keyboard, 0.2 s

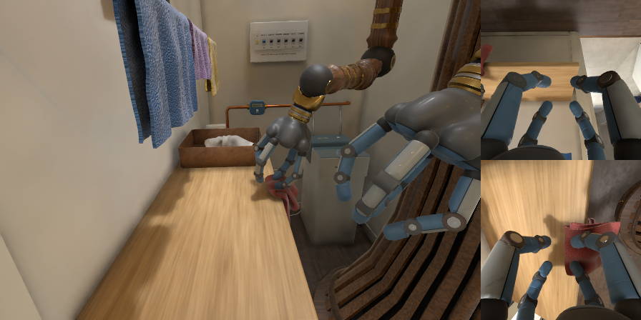R 73 300 634, -40 91 1, 64 29 -71, 57, tips 0 -38 179, 38 0 179, 0 38 179, -38 0 179. L 181 199 299, -53 85 1, 59 37 -71, 55, tips 0 38 179, 38 0 179, 0 -38 179, -38 0 179. Base. Camera 1202, -1 36 93, 100 3 0

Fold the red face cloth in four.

-
